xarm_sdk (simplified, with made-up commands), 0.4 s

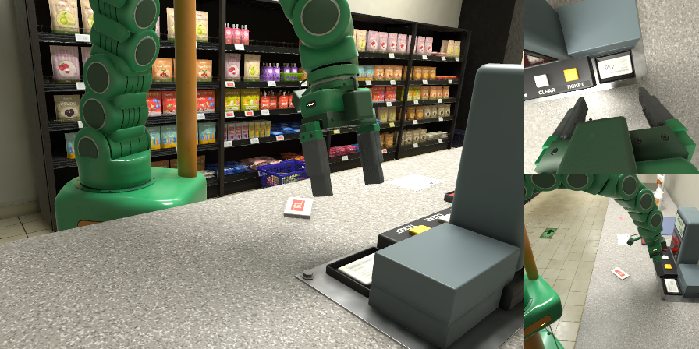R 416 524 109, 23 22 -95, 69 -72 0, 94. Camera 948 465 266, -95 -11 -28, -12 99 4
arm.set_servo_cartesian([416.1, 524.3, 109.2, -179.8, -18.6, 43.9])
arm.set_gripper_position(850)

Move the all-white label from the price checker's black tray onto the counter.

arm.set_servo_cartesian([460.8, 551.3, 77.5, -180.3, -19.7, 45.1])
